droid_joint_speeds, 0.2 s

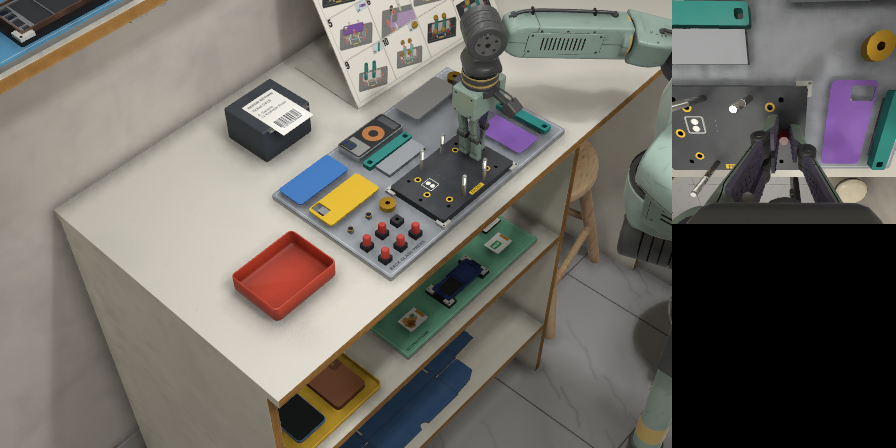R joints 71 98 -76 119 104 -98 50, 627 -77 894, 0 0 -100, -1 -100 0, 13. Torso joints 603. Base. Camera -127 984 2080, 50 -46 -73, -72 -69 -5

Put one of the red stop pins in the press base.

[-0.02, 0.01, -0.02, -0.03, 0.02, -0.02, 0.00, 0.77, 0.000, 0.000, 0.000, 0.00]
